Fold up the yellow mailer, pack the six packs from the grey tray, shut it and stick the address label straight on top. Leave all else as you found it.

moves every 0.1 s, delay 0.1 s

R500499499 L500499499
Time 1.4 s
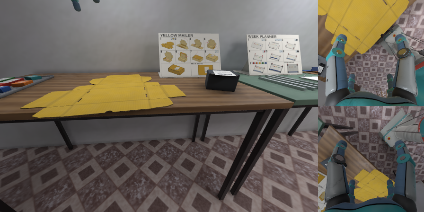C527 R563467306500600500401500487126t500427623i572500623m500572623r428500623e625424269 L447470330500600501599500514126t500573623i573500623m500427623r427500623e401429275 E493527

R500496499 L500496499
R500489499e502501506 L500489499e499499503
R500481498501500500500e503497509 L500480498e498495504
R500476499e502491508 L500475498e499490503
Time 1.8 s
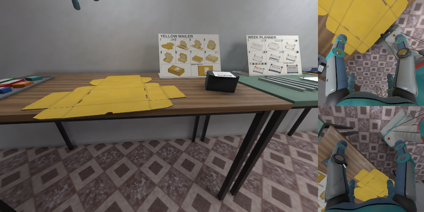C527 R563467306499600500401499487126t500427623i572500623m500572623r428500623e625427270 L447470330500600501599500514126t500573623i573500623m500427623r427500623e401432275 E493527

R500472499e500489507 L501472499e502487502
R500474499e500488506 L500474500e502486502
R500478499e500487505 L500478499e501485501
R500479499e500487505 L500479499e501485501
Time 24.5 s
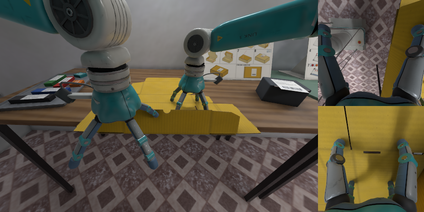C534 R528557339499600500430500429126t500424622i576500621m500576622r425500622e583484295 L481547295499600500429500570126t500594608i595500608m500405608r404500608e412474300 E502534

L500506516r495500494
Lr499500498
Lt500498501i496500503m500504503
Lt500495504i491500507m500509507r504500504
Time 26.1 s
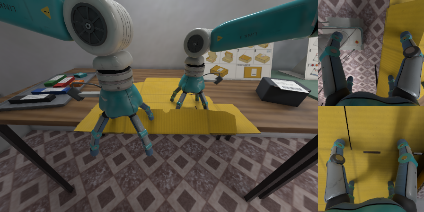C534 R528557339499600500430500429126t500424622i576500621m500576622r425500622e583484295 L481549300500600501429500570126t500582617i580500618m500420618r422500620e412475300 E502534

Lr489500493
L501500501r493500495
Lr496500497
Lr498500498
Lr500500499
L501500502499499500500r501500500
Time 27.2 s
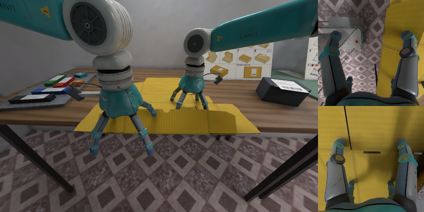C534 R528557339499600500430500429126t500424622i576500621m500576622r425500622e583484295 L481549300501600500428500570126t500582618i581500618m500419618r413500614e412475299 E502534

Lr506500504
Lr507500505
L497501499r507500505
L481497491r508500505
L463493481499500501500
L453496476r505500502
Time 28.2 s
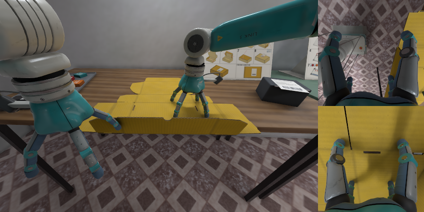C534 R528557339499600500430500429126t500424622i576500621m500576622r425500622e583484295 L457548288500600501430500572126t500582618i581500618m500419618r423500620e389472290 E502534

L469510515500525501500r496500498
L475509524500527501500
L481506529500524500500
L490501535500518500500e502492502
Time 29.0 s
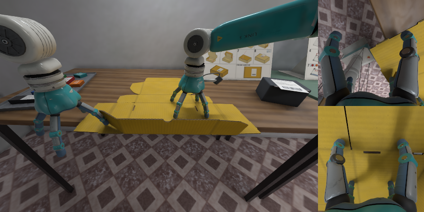C534 R528557339499600500430500429126t500424622i576500621m500576622r425500622e583484295 L442553309500600500477500597126t500582618i581500618m500419618r419500618e383467285 E502534

L534497525500513500500r498500499
L539499514500514500500
L541499504501514500500
L539501490501515500500
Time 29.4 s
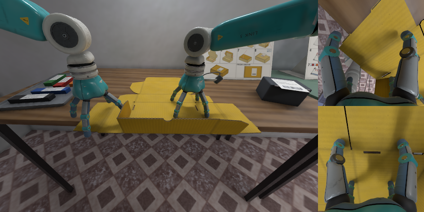C534 R528556339499600500430500429126t500424622i576500621m500576622r425500622e583484295 L456552320500600499497501600126t500582618i581500618m500419618r420500618e396469294 E502534

L533503480500514500500r497500499
L520502483500509500500
L507500493r498500499
Lr499500499
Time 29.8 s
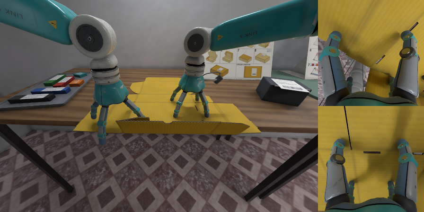C534 R528556339499600500430500429126t500424622i576500621m500576622r425500622e583484295 L470553315500600500516500599126t500582618i581500618m500419618r417500618e406471298 E502534

hold
hold
hold
Lr500500499
Lr501500500
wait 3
Lr501500501
hold
hold
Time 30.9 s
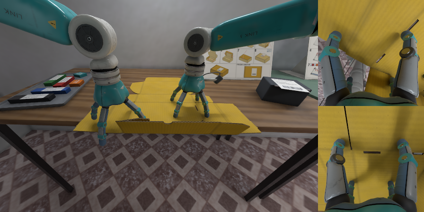C534 R528556339499600500430500429126t500424622i576500621m500576622r425500622e583484295 L470553314500600500516500599126t500582618i581500618m500419618r418500617e406471298 E502534

Lr501500501
hold
Lr501500501
L499499502
L488498511500494500500
L474496520500487500500
L463497516500485500500
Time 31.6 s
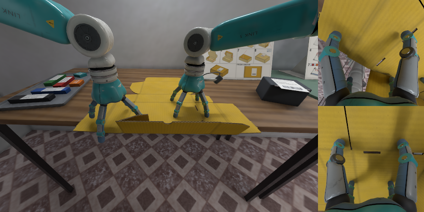C534 R528556339499600500430500429126t500424622i576500621m500576622r425500622e583484295 L466552318500600500510500600126t500582618i581500618m500419618r419500618e404471297 E502534

L459498507500486500500e470492486
L461498508500489501500r499500499
L465498516500494502500
L470499530499499502500
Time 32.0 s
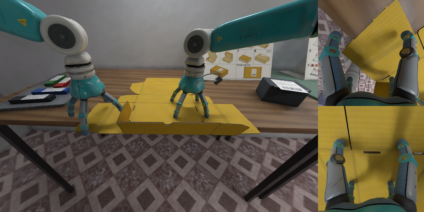C534 R528557339499600500430500429126t500424622i576500621m500576622r425500622e583484295 L449552323500600500491500600126t500582618i581500618m500419618r419500618e393468292 E502534

L473498543500503503500
L475498549500504503500
L476498550500504503500
L477500546500504503500
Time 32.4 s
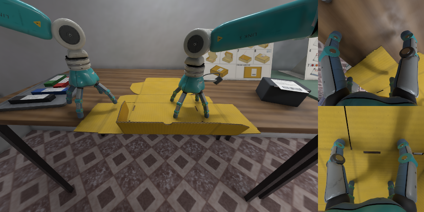C534 R528557339499600500430500429126t500424622i576500621m500576622r425500622e583484295 L437551341496600500494500600126t500582618i581500618m500419618r418500618e393469292 E502534

L480503541500504503500
L489509526
L498515510501501501500
L501511502
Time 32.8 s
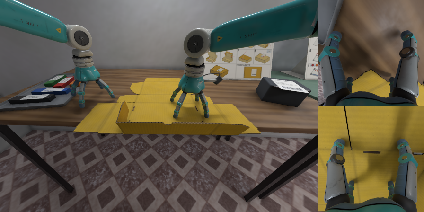C534 R528557339499600500430500429126t500424622i576500621m500576622r425500622e583484295 L430554356493600499499501600126t500582618i581500618m500419618r418500618e402475296 E502534

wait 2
L500500500r501500501
hold
L500500501
L500501501
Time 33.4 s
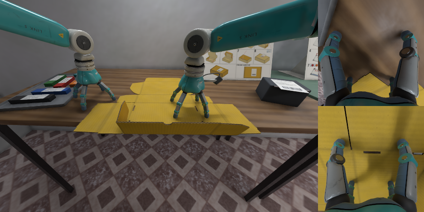C534 R528557339499600500430500429126t500424622i576500621m500576622r425500622e583484295 L430556356493600500499500600126t500582618i581500618m500419618r417500618e403476296 E502534

hold
Lr502500501
hold
Lr503500501
L503500501
L508500501
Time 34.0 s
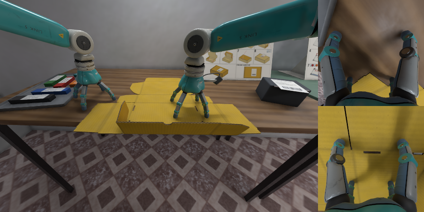C534 R528557339499600500430500429126t500424622i576500621m500576622r425500622e583484295 L430557356493600500499500600126t500582618i581500618m500419618r418500617e403477296 E502534

L513500502499500501500
L515500502r501500501
L512500501
L508501500500501501500r498500500
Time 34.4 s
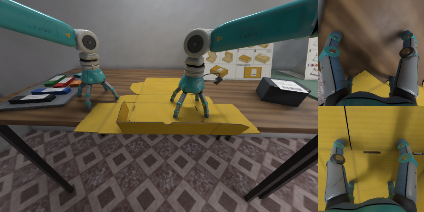C534 R528557339499600500430500429126t500424622i576500621m500576622r425500622e583484295 L434556357493600499500501600126t500582618i581500618m500419618r423500620e406477298 E502534

L505500500500500499500r495500498
L504497500500500494500r493500497
L504495500500500493500r490500495
L503496500500500496500r488500494
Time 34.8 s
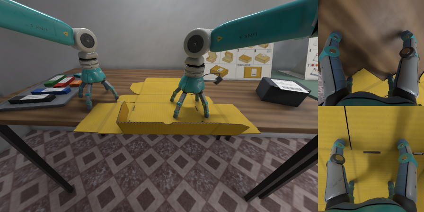C534 R528557339499600500430500429126t500424622i576500621m500576622r425500622e583484295 L435555357499600500500500600126t500582618i581500618m500419618r426500622e405477297 E502534

Lr487500493
L504498501r486500492
Lr485500491
Lr484500491
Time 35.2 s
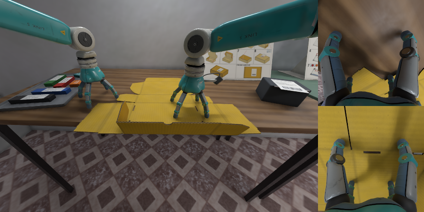C534 R528557339499600500430500429126t500424622i576500621m500576622r425500622e583484295 L435555357500600499500501600126t500582618i581500618m500419618r425500621e404477297 E502534

Lr483500490
L509496500500500494500r482500490
L515491500500500487500r481500489
L521487501500500484500r479500487
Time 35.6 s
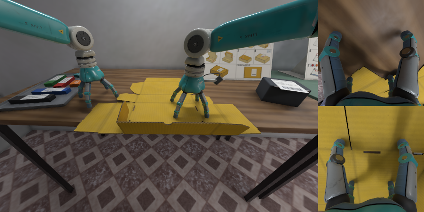C534 R528557339499600500430500429126t500424622i576500621m500576622r425500622e583484295 L436554357506600499499501600126t500582618i581500618m500419618r427500622e403477296 E502534

L526485500501501485500r475500485
L532485499502501492500r478500486
L529484501504500502500r503500502
L532485501505499509500r512500508
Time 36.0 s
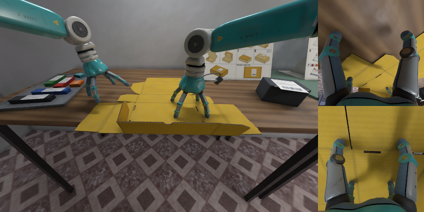C534 R528557339499600500430500429126t500423622i577500621m500576622r425500622e583484295 L447548357521598502500498600126t500582618i581500618m500419618r405500609e401477295 E502534

L535488500506499513500
L535495499505499516500r508500505
L534504499503499517500
L529515500501499513500
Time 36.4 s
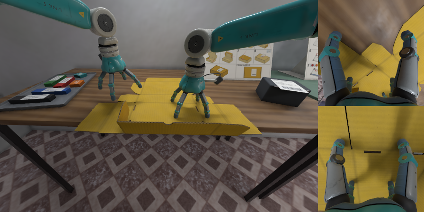C534 R528557339499600500430500429126t500423622i577500621m500576622r425500622e583484295 L462545357500600509500491600126t500582618i581500618m500419618r417500617e412471300 E502534

L521524500
L512522499
L505510500
hold
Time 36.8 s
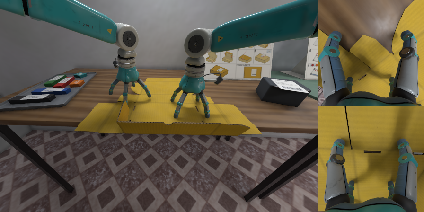C534 R528557339499600500430500429126t500423622i577500621m500576622r425500622e583484295 L469553357492599510500490600126t500582618i581500618m500419618r418500618e427476302 E502534

hold
hold
hold
L500500500
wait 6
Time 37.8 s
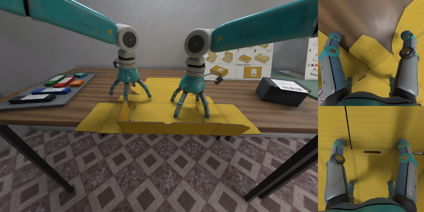C534 R528557339499600500430500429126t500423622i577500621m500576622r425500622e583484295 L469553357492599510500490600126t500582618i581500618m500419618r418500618e427476302 E502534

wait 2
L496475500
L489454501500501501500
L474456502498501501500
R500511496 L462473501495500500500
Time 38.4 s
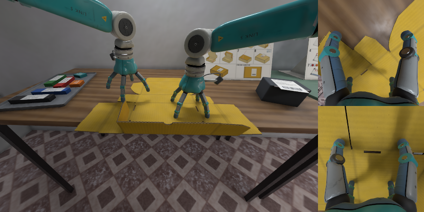C534 R528557339499600500430500429126t500423622i577500621m500576622r425500622e583484295 L467543357492599510501490599126t500582618i581500618m500419618r418500618e423470302 E502534

L454487502495500499500
L454499502495501498500
L458513501496500497500
L463524501497500497500
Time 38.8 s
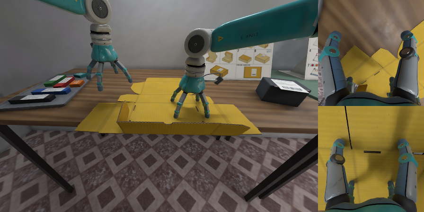C534 R528557339499600500430500429126t500423622i577500621m500576622r425500622e583484295 L449536357493600504501497600126t500582618i581500618m500419618r418500618e410466299 E502534

L465529501498500496500
L468529501499500496500
L476530500499500501500
L487528500499500506500
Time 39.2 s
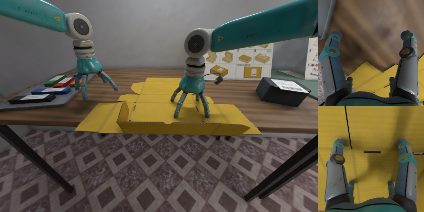C534 R528557339499600500430500429126t500423622i577500621m500576622r425500622e583484295 L433548357499600500501500600126t500582618i581500618m500419618r418500618e402473296 E502534

L504517500500500505500
L516504500500500501500
L520495500500500494500e504497502
L519492500500500488500
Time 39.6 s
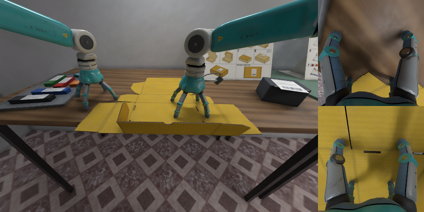C534 R528557339499600500430500429126t500423622i577500621m500576622r425500622e583484295 L433556357494600499501501600126t500582618i581500618m500419618r418500618e406477297 E502534

L520489500500500483500r496500498
L523486500500500482500r489500495
L529482500502500487500r481500491
L537481500503500495500r473500488
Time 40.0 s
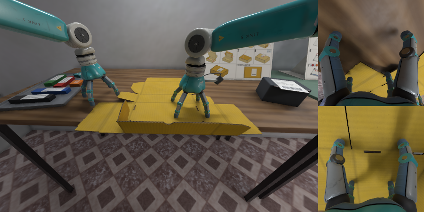C534 R528557339499600500430500429126t500423622i577500621m500576622r425500622e584484295 L440552357515599499501500600126t500582618i581500618m500419618r438500625e402477296 E502534

L543483499505500505500r470500487
L539486500506499513500r484500490
L539494499505499517500
L538504498504499518500r495500496
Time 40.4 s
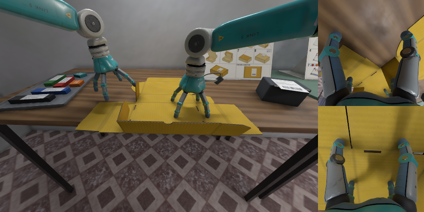C534 R528557339499600500430500429126t500423621i577500621m500575622r425500622e584484295 L456545357510599506501493600126t500582618i581500618m500419618r412500615e408471299 E502534

L531517499502499512500r499500499
L521526499501499505500r502500501
L510519499r504500503
L503507500r505500504
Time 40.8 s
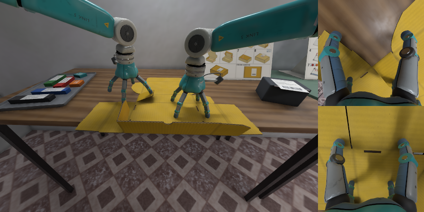C534 R528557339499600500430499429126t500423621i577500621m500575622r425500622e583484295 L469551357492599510501490599126t500582618i581500618m500419618r409500612e427474302 E502534

Lr506500505
Lr507500505
Lr507500504
Lr507500503
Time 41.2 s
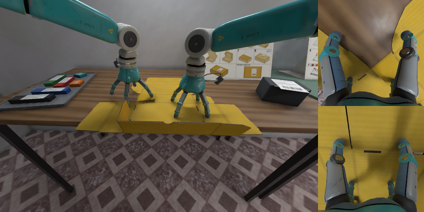C534 R528557339499600500430499429126t500423621i577500621m500575622r425500622e584484295 L470553357492599510501490599126t500582618i581500618m500419618r414500616e428475302 E502534

Lr506500503
hold
hold
hold
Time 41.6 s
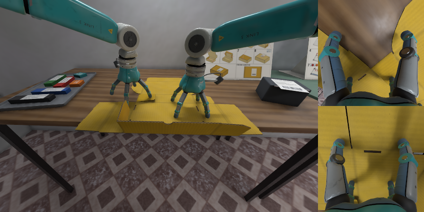C534 R528557339499600500430499429126t500423621i577500621m500575622r425500622e583484295 L470553357492599510501490599126t500582618i581500618m500419618r420500618e428475302 E502534

hold
Lr501500500
Lr501500500
Lr499500500
Lr499500500
hold
Lr499500499
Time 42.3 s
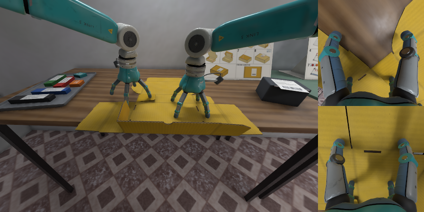C534 R528557339499600500430499429126t500423621i577500621m500575622r425500622e584484295 L470553357492599510501490599126t500582618i581500618m500419618r420500619e428475302 E502534

hold
L499497500t500495503i497500502m500503502r505500503
L493485501500501499500t500494503i491500505m500508505r504500502
L485473503499501497500t500495503i496500503m500504503r504500503
L475474504498501491500t500497502i497500502m500504502r504500502
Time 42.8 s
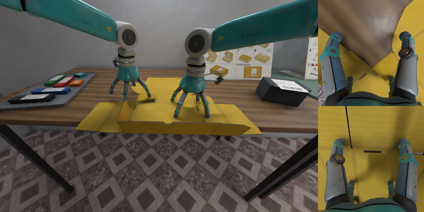C534 R528557339499600500430499429126t500423621i577500621m500575622r425500622e583484295 L469550357493599510501490599126t500578620i579500619m500421619r422500620e425473302 E502534

L468480503497502488500t500498501i497500502m500504502r504500502
L464478502496501497500t500497501r504500502
L467473498495500507500t500499501i499500501m500501501r501500501
L484476485495500508500t500494502i489500504m500510504r511500504
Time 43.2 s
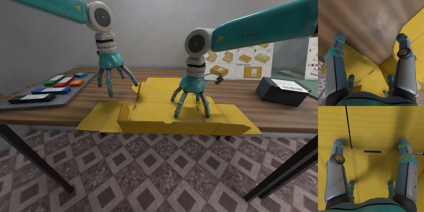C534 R528557339499600500430500429126t500423621i577500621m500575622r425500622e584484295 L456540358503600506502494600126t500575622i575500622m500426622r426500622e411468300 E502534

L501484471496499505500t500499501i499500501m500501501r501500501
L514491461497499500500t500493503i489500504m500511504r510500504
L524495457498500497500t500502500i503500499m500497499r496500499
L532498459499498497500
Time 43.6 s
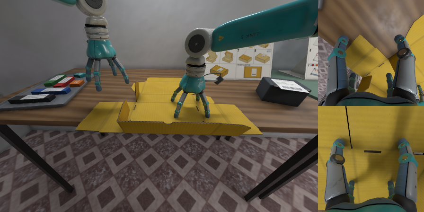C534 R528557339499600500430499429126t500423621i577500621m500575622r425500622e584484295 L454532346496600501502499600126t500571624i570500625m500430625r430500624e405461298 E502534

L538499463499495498500e511495504
L543500467499494499500t500501499e520497507
L545501469499493500500e527499508
L545501470498493500500e531500508
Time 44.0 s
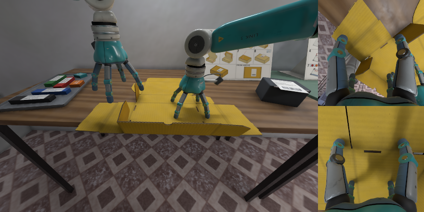C534 R528557339499600500430500429126t500423621i577500621m500575622r425500622e583484295 L471532329499600500496500600126t500573623i572500624m500428624r428500624e409459299 E502534

L545500471499493500500
L544503471499493500500
L540506473499493500500
L526516483
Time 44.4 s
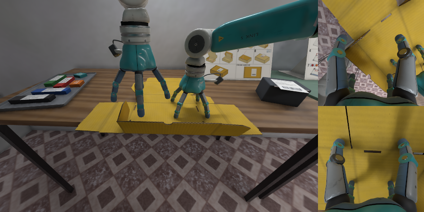C534 R528557339499600500430500429126t500423621i577500621m500575622r425500622e583484295 L491534316499600498485501599126t500573623i572500624m500428624r427500624e424459302 E502534

L512527493
L504532500500499499500
L500531503
L500526506
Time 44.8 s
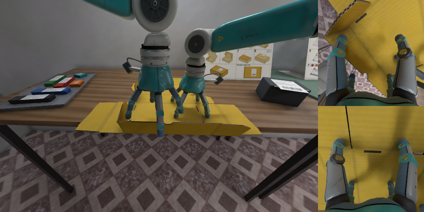C534 R528557339499600500430499429126t500423621i577500621m500575622r425500622e583484295 L498544311499600498481502598126t500573623i572500624m500428624r427500623e431466302 E502534

L500521508
L500519509
L499518509
L499512507
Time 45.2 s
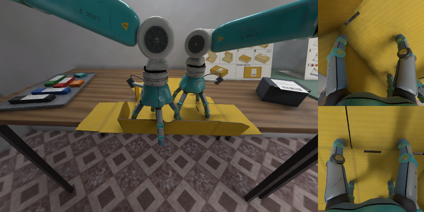C534 R528557339499600500430500429126t500423621i577500621m500575622r425500622e583484295 L498554314500600498481502598126t500573623i572500624m500427623r427500623e433473302 E502534

L499506503
R500512497
hold
hold
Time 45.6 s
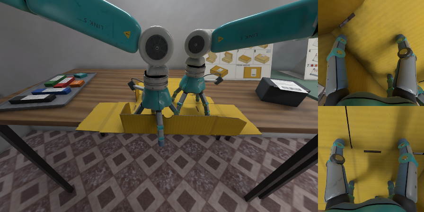C534 R528557339499600500430499429126t500423621i577500621m500575622r425500622e583485295 L498556316500600499481501598126t500573623i573500623m500427623r427500623e434474302 E502534

L499507502t500499501
L499508502
L499509502r501500500
hold
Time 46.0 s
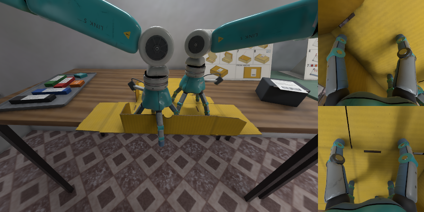C534 R528557340499600500430500429126t500423621i577500621m500575622r425500622e583485296 L498556316500600500480500598126t500573623i573500623m500427623r427500623e434474302 E502534

hold
R501492497t500502500i497500501m500499500r501500500 L498509502i499500500r501500500
R504473496t500499499i500500499m500502499r498500499
R512463495t500495497i505500497m500506497r494500497 L498510502
